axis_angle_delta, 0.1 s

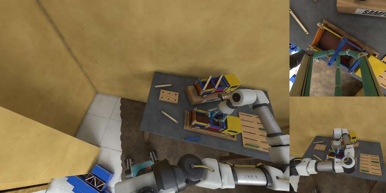R 282 -574 965, 2 6 -100, -47 -88 -7, 9, tips 0 -17 199, 7 5 198, -6 5 198. Base. Camera 102 -29 1810, 48 -12 -87, -26 -97 -1

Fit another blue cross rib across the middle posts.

position: -0.1 0.0 -0.1; rotation: 0.67 -0.13 -0.73 0.4; gripper: 0.0; thumb: 0.0 1.3 -0.4; index: 0.0 -0.9 -0.1; middle: 0.0 -0.9 -0.1
base: 0.0 0.0 0.0
